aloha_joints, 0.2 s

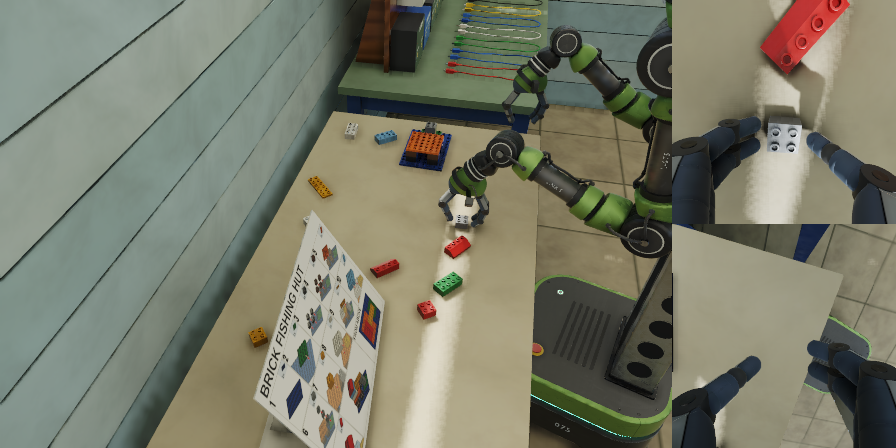R joints -7 -10 138 18 -92 157, 401 -148 863, 0 0 -100, -81 -59 0, 45, tips 0 -31 145, 12 31 146, -12 31 146. L joints -3 -16 126 -15 -72 -157, 414 231 765, 0 0 -100, 94 34 0, 44, tips 0 31 145, 12 -30 146, -12 -30 146. Torso joints 540. Base. Camera 88 1280 1724, 42 -61 -67, -84 -54 -4
[-0.054, -0.285, 2.191, -0.265, -1.254, -2.747, 0.35, 0.000, 0.031, 0.145, 0.012, -0.030, 0.146, -0.012, -0.030, 0.146, -0.117, -0.175, 2.408, 0.319, -1.600, 2.746, 0.36, 0.000, -0.031, 0.145, 0.012, 0.031, 0.146, -0.012, 0.031, 0.146, 0.540, 0.000, 0.000, 0.000]

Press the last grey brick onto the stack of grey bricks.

[-0.054, -0.285, 2.192, -0.265, -1.254, -2.747, 0.18, 0.000, 0.020, 0.145, 0.012, -0.020, 0.146, -0.012, -0.019, 0.146, -0.117, -0.175, 2.408, 0.319, -1.600, 2.746, 0.36, 0.000, -0.031, 0.145, 0.012, 0.030, 0.146, -0.012, 0.030, 0.146, 0.540, 0.000, 0.000, 0.000]
